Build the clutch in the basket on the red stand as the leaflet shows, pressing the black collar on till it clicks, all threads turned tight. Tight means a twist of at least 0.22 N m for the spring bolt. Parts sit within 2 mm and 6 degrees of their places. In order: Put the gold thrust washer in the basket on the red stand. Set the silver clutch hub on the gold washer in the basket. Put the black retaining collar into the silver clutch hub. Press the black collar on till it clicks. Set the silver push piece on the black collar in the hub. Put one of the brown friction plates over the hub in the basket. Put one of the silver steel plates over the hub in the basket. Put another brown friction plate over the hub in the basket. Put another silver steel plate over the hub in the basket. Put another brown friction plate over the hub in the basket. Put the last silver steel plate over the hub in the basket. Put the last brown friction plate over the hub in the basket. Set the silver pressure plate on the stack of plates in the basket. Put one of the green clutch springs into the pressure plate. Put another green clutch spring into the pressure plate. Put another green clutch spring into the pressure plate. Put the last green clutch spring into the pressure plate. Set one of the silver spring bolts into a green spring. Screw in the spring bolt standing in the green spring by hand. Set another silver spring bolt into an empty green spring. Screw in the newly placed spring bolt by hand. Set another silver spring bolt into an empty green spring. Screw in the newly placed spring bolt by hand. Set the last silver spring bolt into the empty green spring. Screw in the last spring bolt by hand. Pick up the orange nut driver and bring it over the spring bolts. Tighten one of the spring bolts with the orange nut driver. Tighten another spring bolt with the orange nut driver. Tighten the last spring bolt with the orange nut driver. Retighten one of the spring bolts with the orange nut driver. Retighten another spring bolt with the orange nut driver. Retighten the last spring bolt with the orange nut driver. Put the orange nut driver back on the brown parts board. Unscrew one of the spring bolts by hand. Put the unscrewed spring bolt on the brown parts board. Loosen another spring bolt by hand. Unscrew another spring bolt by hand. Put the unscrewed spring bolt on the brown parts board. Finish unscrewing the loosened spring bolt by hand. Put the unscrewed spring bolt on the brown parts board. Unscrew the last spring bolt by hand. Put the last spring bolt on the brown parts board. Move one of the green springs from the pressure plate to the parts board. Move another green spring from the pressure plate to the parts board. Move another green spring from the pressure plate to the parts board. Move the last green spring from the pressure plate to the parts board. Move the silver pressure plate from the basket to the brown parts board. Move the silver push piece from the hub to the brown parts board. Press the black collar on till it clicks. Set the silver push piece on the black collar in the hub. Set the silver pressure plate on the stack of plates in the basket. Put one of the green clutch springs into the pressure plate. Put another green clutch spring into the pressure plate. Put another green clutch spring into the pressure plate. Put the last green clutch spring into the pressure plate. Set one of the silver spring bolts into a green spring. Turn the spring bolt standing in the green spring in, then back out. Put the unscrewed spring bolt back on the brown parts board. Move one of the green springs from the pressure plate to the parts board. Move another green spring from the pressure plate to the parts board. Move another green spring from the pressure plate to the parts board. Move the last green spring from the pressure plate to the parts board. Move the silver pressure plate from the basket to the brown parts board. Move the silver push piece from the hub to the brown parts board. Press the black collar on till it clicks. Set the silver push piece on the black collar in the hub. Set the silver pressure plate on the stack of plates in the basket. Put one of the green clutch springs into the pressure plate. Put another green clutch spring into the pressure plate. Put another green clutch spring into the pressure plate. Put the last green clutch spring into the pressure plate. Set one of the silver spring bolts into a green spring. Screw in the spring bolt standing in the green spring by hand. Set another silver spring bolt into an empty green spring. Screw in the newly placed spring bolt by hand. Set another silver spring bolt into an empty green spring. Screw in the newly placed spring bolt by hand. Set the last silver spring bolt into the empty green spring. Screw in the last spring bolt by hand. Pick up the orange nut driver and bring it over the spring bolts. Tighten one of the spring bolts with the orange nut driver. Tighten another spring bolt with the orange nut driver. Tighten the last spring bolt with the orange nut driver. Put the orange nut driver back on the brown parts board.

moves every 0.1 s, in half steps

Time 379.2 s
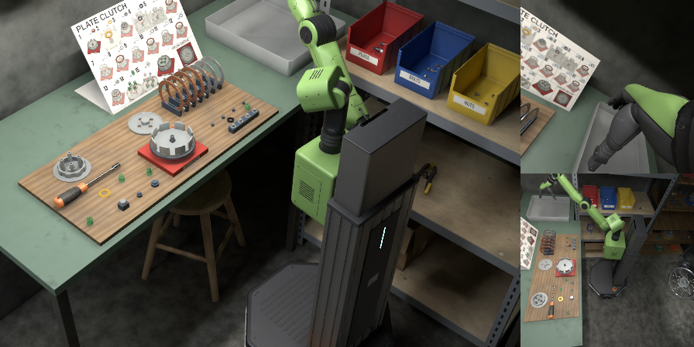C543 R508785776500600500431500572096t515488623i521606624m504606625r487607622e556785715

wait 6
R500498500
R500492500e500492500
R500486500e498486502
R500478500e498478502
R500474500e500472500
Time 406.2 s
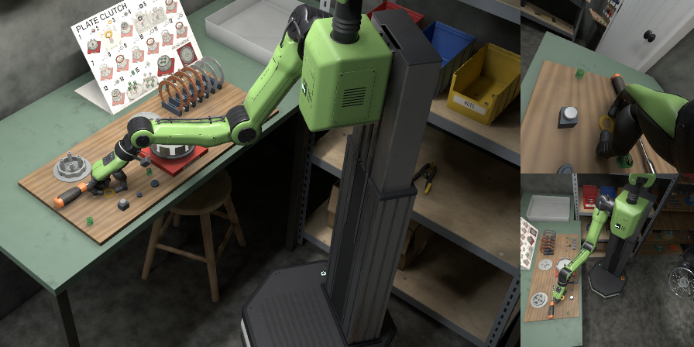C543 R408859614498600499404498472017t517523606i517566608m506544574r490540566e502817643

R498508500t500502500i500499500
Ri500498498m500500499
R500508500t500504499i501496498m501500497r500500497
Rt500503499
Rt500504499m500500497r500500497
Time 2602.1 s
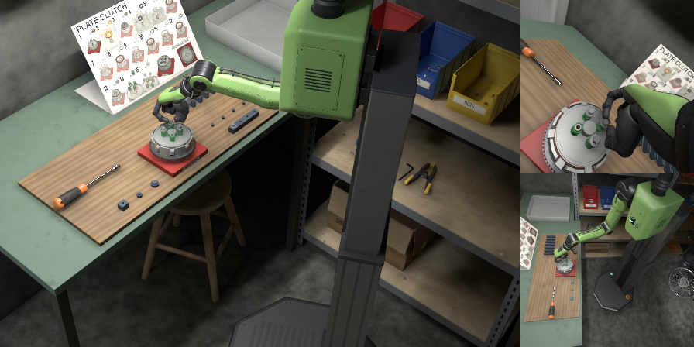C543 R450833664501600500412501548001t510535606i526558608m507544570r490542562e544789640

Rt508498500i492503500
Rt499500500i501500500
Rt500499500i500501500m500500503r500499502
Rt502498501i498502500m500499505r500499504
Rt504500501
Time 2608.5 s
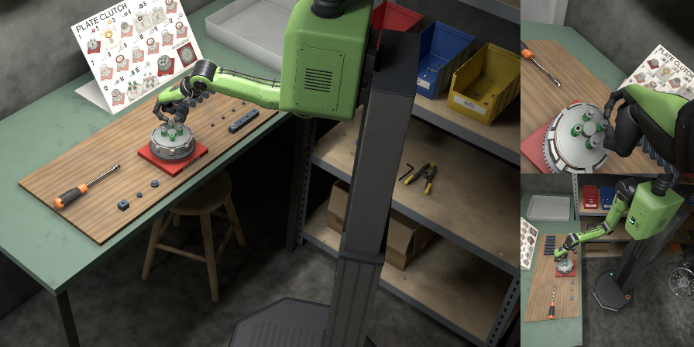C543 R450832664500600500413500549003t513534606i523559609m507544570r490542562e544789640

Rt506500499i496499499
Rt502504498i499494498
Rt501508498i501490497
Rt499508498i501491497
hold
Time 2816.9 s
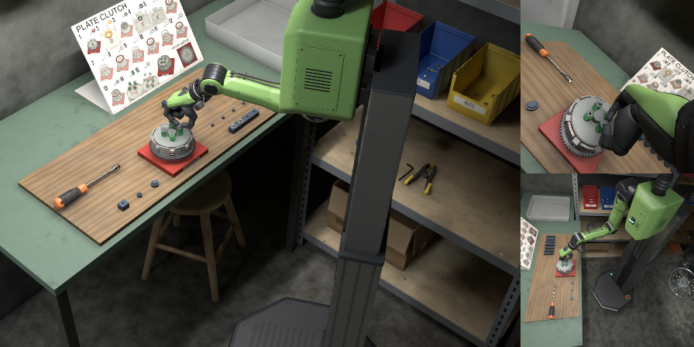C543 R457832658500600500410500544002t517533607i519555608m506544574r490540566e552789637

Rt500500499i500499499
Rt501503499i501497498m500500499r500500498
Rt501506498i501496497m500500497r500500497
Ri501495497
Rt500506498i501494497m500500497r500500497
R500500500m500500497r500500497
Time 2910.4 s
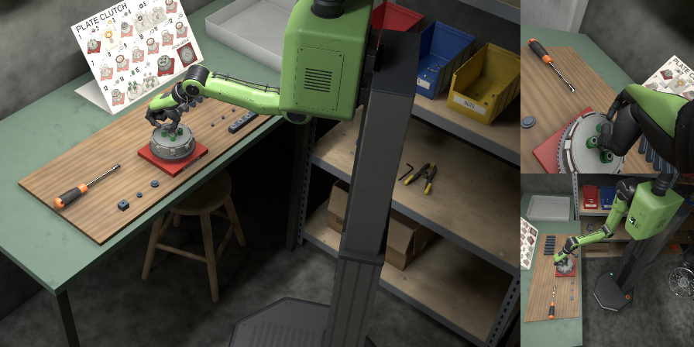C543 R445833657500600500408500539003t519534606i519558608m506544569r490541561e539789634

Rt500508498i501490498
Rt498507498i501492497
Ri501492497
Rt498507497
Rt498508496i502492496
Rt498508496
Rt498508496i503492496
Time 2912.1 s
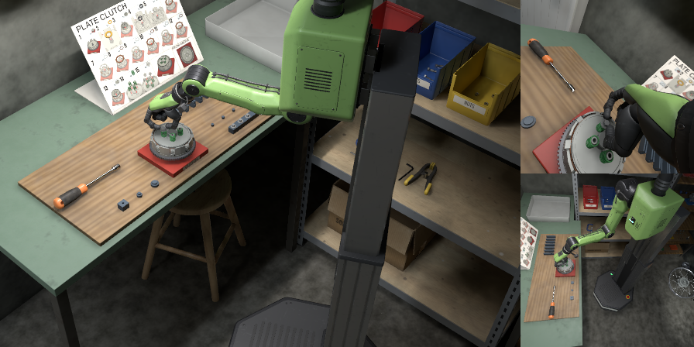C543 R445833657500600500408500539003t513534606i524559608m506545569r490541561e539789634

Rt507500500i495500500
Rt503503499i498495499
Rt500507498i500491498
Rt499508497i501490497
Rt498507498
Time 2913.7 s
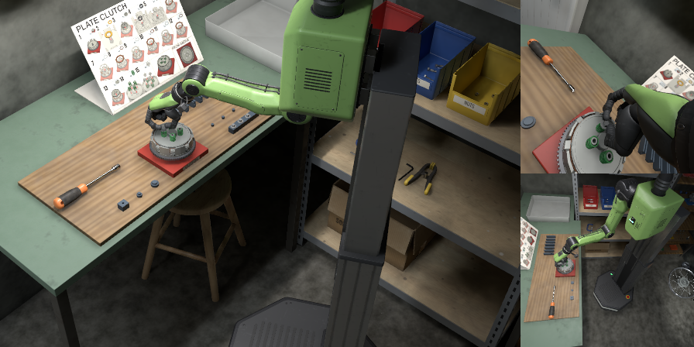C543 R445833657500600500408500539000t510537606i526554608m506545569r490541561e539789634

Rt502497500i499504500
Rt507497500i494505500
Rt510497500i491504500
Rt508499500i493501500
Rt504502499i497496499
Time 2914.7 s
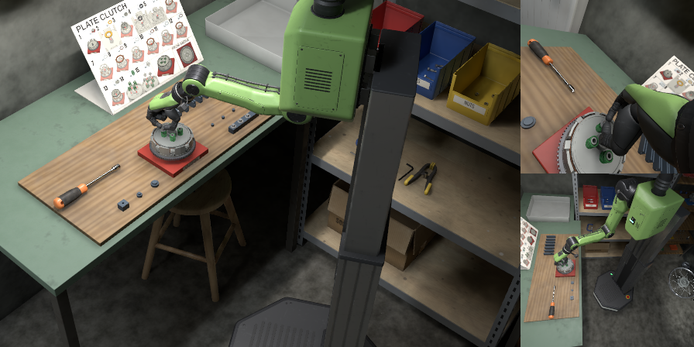C543 R445833657500600500408500539000t519535606i518556609m506544569r490541561e539789634

Rt498507497i502492496
hold
Rt498508496
Rt498508496i501492496
hold
hold
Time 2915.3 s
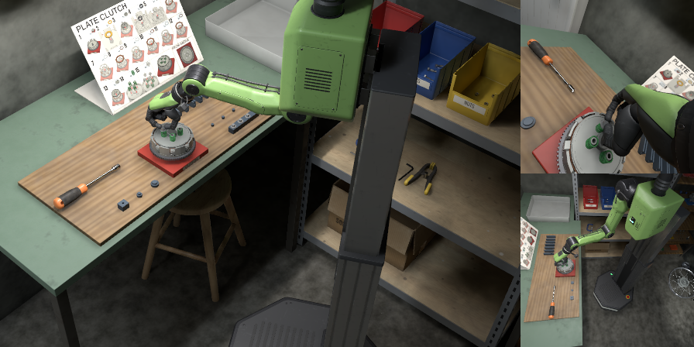C543 R445833657500600500408500539000t515535607i521556609m506545569r490541561e539789634

Rt497500499i503499499
Rt496499499i504502499
Ri504503499
Rt500498500i500504500
Rt504498500i496503500
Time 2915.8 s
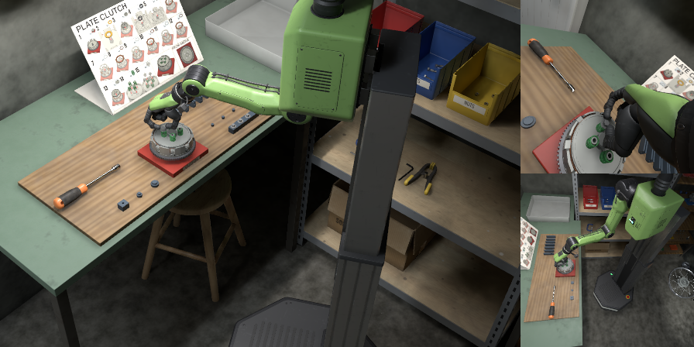C543 R445833657500600500408500539002t512534606i524559608m506545569r490541561e539789634

Rt507498500i494502500
Rt507499500i495501500
Rt504501500i497498500
Rt501504499i500494499
Rt500508498i501490498
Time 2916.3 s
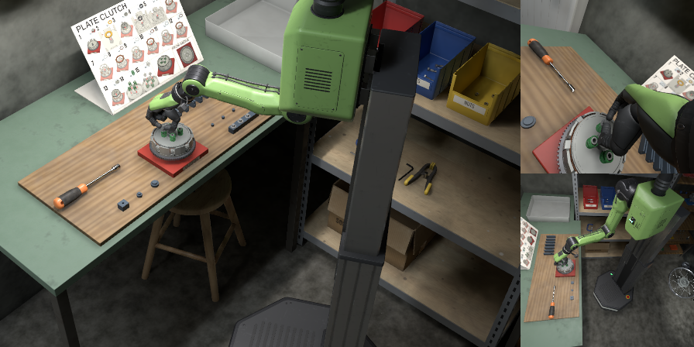C543 R445833657500600500408500539001t519534606i519557608m506544569r490541561e539789634

Rt499507498i502491497
hold
Rt498507497
hold
hold
Ri501492496
Rt499507496
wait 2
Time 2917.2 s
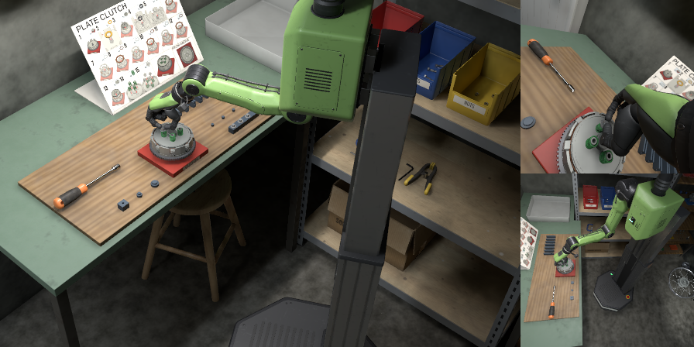C543 R445833657500600500408500539000t517535606i520556609m506545569r490541561e539789634

Rt500507496
Rt500504498i501496498
Rt499500499i502502499
Rt498498499i502504499
Ri500504499
Rt500498500
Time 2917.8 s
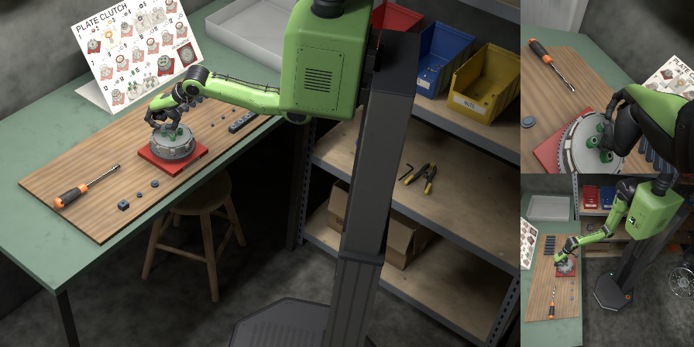C543 R445833657500600500408500539003t515533605i522559608m506545569r490541561e539789634

Rt502499500i498501500
hold
Rt499500500i500501500
Rt500499500i499501500m500499503r500499503
Rt501499501i498502500m500499505r500499505
hold
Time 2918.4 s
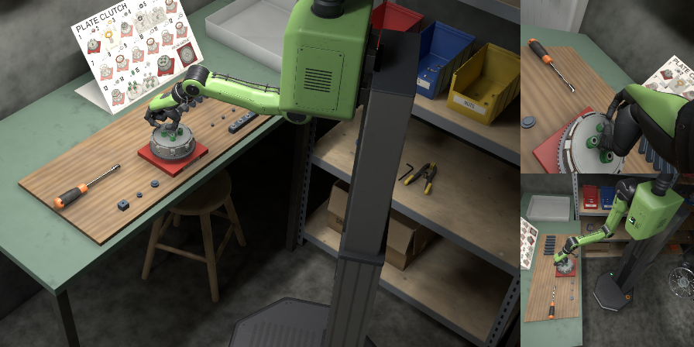C543 R445833657500600500408500539005t517532606i519561608m506544572r490540564e539789634

hold
R500500500i499500500
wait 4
R500498500500502500500
hold
hold
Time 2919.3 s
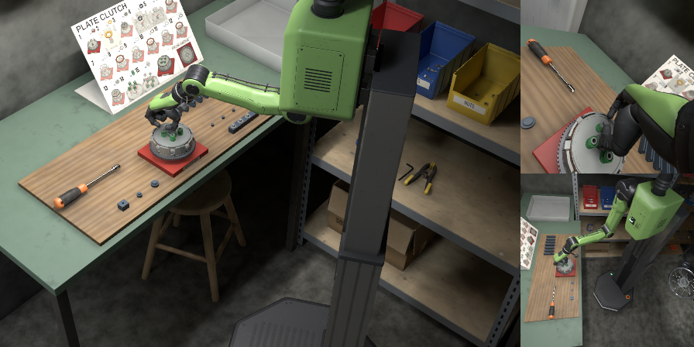C543 R445833657500600500408500539005t517532606i518562608m506543574r490540566e539789634

R500500500
hold
Rt500504500i500496500
Rt500505500i501495500
hold
Rt500498500i501495500
Ri500495500
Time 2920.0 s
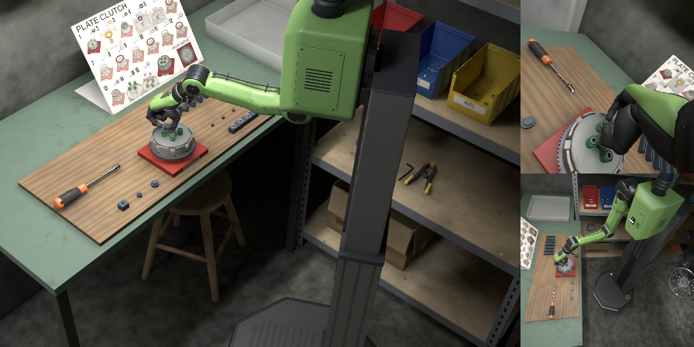C543 R445833657500600500408500539000t517534607i519556608m506543574r490540566e539789635

Ri499500500
R500502500500500500500t500502499i500499499m500500499r500500499
Rt501504498i501498498m500500497r500500497
hold
Rt501504498i501496498m500500497r500500497
Rt500505498i500495498m500500497r500500497
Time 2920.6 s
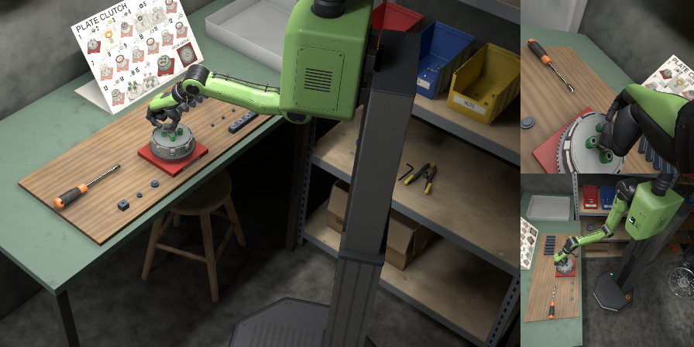C543 R445833657500600500408500539000t518534606i519556608m506544571r490540563e539789635

Rm500500497
Rm500500497r500500497
Ri501494497m500500497r500501497
Rt501506497m500500497
Rm500500497r500501497
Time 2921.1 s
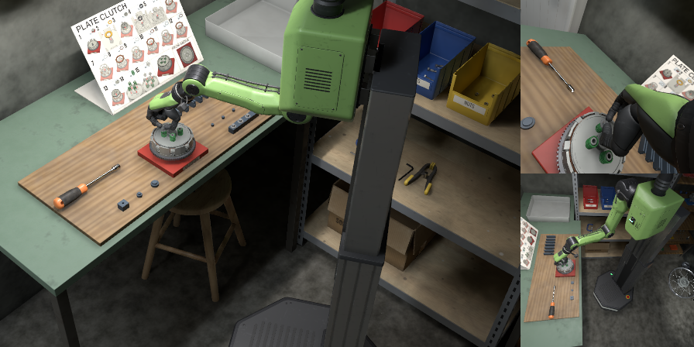C543 R445833657500600500408500539000t517534606i519555608m507544566r490541559e539789635

hold
Rm500501498r500501498
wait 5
Rt501503498i501498498m500500501r500500501
Rt500498500i500504500m500500502r500499502
Ri500505500m500500503r500499503
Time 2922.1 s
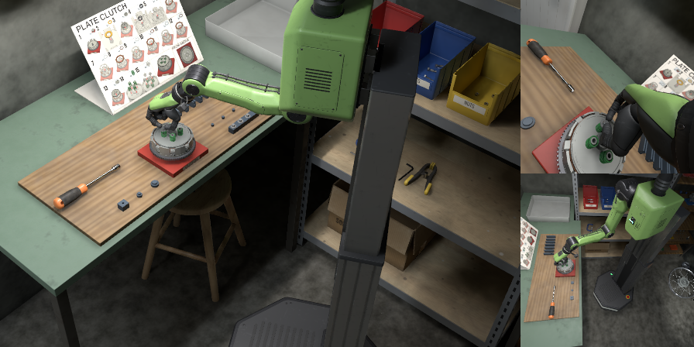C543 R445833657500600500408500539002t518534606i519557607m507545565r490542558e539789635

Rm500500503
Rt501499500i499502500r500500502
Rm500500502
Ri500499500r500500502
Rt501502499i501496499m500500502
Rt500506498i501492498
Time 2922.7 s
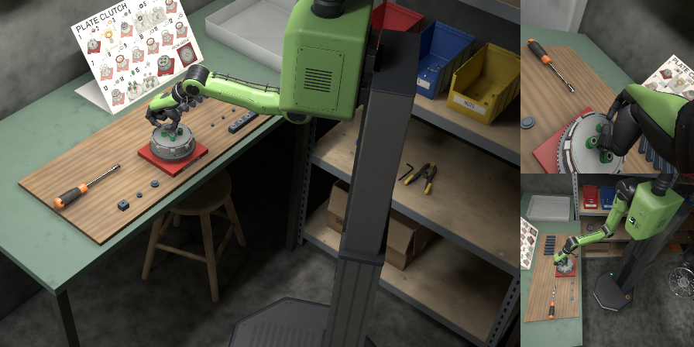C543 R445833657500600500408500539003t519533606i519558607m507544569r490541561e539789635

Rt500508498i501490498
Rt498507498i501492498
Rm500500501r500500501
Rt498508497
Ri502493496
Rt498508496
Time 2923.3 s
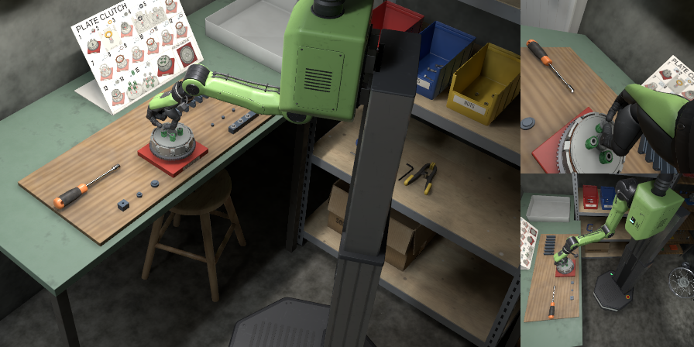C543 R445833657500600500408500539000t516535607i519555608m507544570r490541562e539789635

Rt498509496i503492496
hold
Rt499509497
Ri498492496
Rt497501500i501499500
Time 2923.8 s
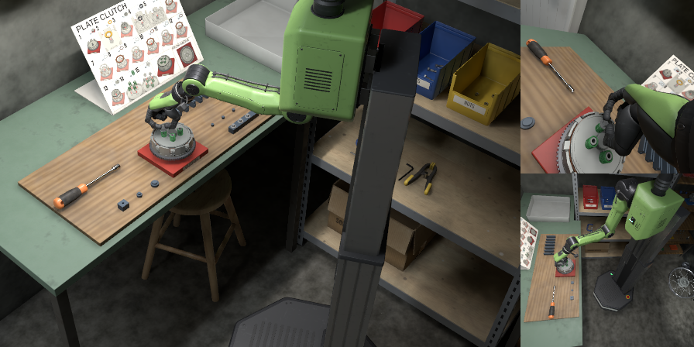C543 R445833657500600500408500539000t512537607i524554608m507544570r490541562e539789635

Rt496498499i504501499
Rt496498499i504502499
Rt500497500i501504500
Rt505497500i496505500
Rt509497500i492504500
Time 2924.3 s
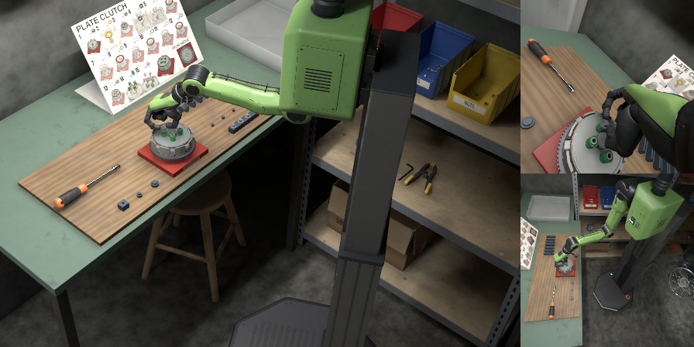C543 R445833657500600500408500539002t510534606i526558608m507544570r490541562e539789635

Rt509498500i492502500
Rt505501500i495498500
Rt502504499i499494499
Rt500508498i501491498
Rt499507498i502491497
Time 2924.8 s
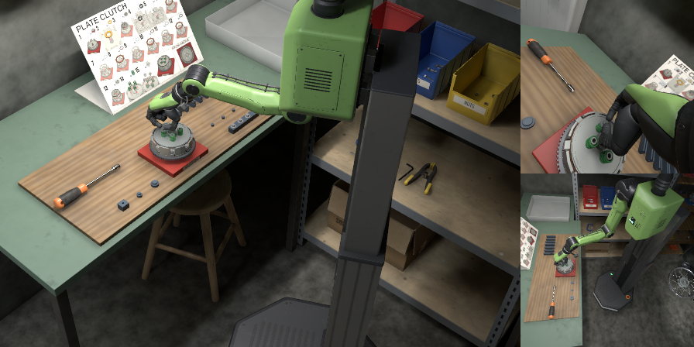C543 R445833657500600500408500539001t518534606i519556608m507544570r490541562e539789635

hold
Rt499507497
Rt498507496
Rt498508496
Rt498508496i502492496
Rt498509496
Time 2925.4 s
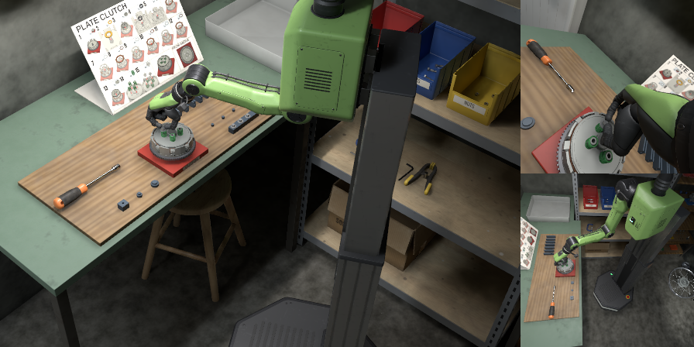C543 R445833657500600500408500539000t516535607i521555608m507544570r490541562e539789635

hold
Rt499509497i499492496
Rt497502500i501498500
Rt496499500i503500500
Rt495498499i503503499
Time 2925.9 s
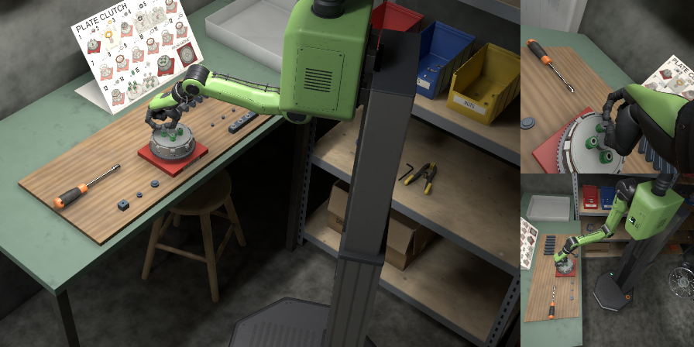C543 R445833657500600500408500539000t510537607i525553608m507544570r490541562e539789635

Rt498497499
Rt503497500i498504500
Rt508497500i494504500
Rt510498500i492503500
Ri494501500
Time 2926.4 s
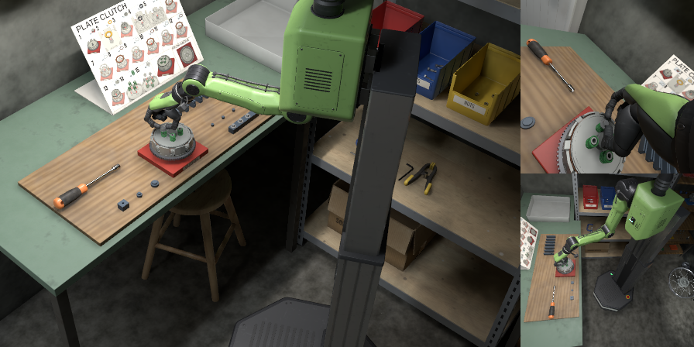C543 R445833657500600500408500539004t515533606i521559608m507544570r490541562e539789635

Rt503503499i497496499
Rt501507498i500492498
Rt500509497i501490497
Rt499507498
R500500500
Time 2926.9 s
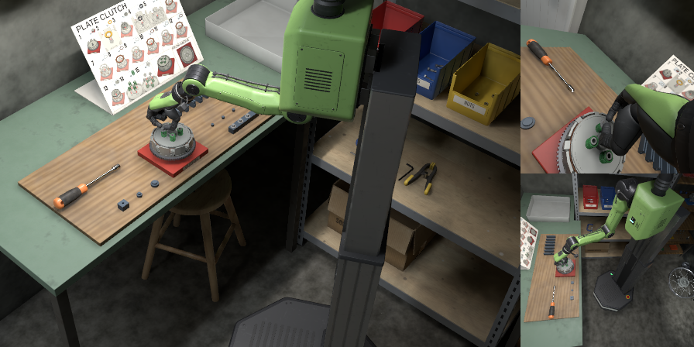C543 R445833657500600500408500539000t518535607i519556608m507544570r490541562e539789635

Rt498507497i502493497
Rt498508496
Rt498508496i503492496
Rt498508496
Rt498509497
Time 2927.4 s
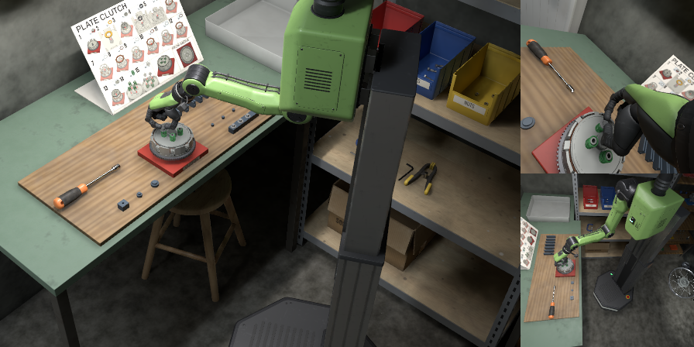C543 R445833657500600500408500539000t515535607i523555609m507544570r490541562e540789635

Ri499491496
hold
Rt497500499i502499499
Rt495498499i503503499
hold
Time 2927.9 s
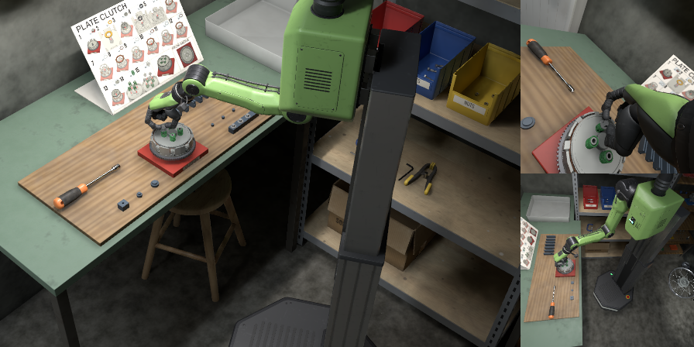C543 R445833657500600500408500539000t509536606i527555607m507544570r490541562e539789635

Rt500497499i500504500
Rt506497499i495504500
Rt509497500i491504500
Rt508499500i492502500
Rt505501500i496498500
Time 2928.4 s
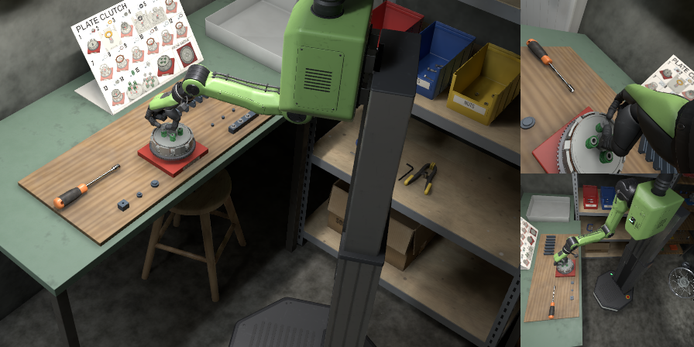C543 R445833657500600500408500539005t518533606i518560608m507544570r490541562e540789635

Rt502505499i500493499
Rt501508498i502490497
Rt499507498
Ri501493497
Rt498507497
Rt498507497i502492496
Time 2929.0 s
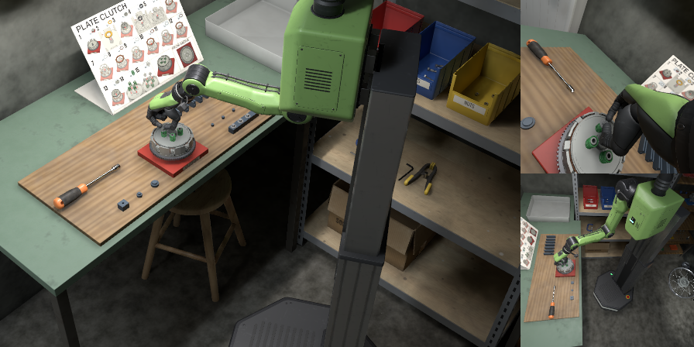C543 R445833657500600500408500539000t517535607i519556608m507544570r490541562e540789635

Rt497508497
hold
Rt498509497i501491496
hold
Rt500509497
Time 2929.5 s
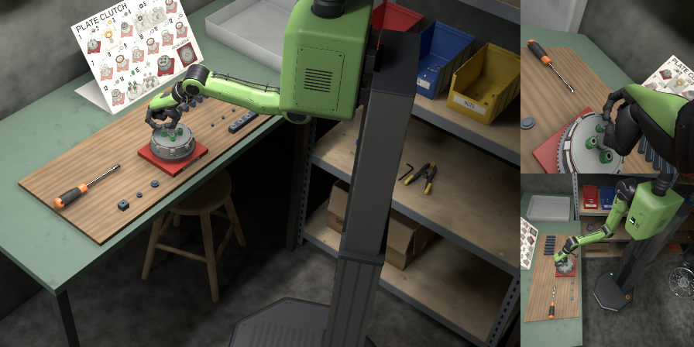C543 R445833657500600500408500539000t512537607i525554608m507544570r490541562e539789635

Rt498501499i501499499
Rt496498499i502502499
Rt496498499i503503499
Rt499497500i501504500
Rt504497500i497504500
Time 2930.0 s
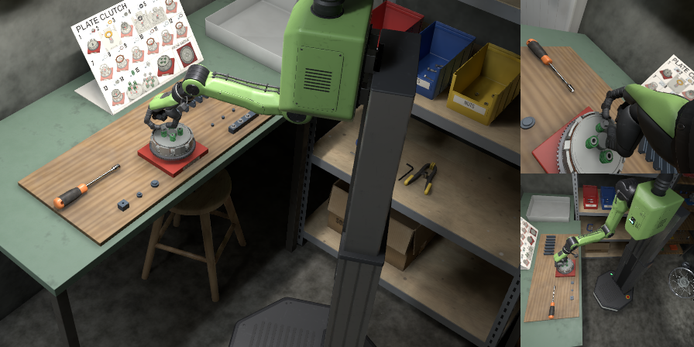C543 R445833657500600500408500539001t509535606i527557607m507544570r490541562e540789635

Rt508497500i492504500
Rt509498500i492503500
Rt507500500i495500500
Rt503503499i499495499
Rt501507498i501491498
